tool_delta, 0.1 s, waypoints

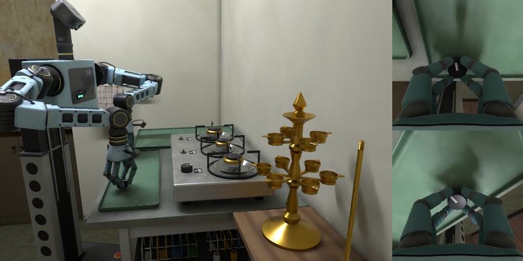R -259 407 906, 0 100 0, -57 0 -82, 13, tips 19 -16 130, 19 14 130, -19 15 130, -19 -16 130. L -318 404 1245, 0 100 0, 10 0 -100, 11, tips 20 12 130, 19 -15 130, -19 -14 130, -19 13 130. Base. Camera 1302, 0 25 97, 100 2 0

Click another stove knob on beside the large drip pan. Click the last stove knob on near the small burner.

R511472486500500498487t500517492i500474486m500474487r500527486 L534503486499500499489t499484493i500524488m500525487r500478488 B500500500
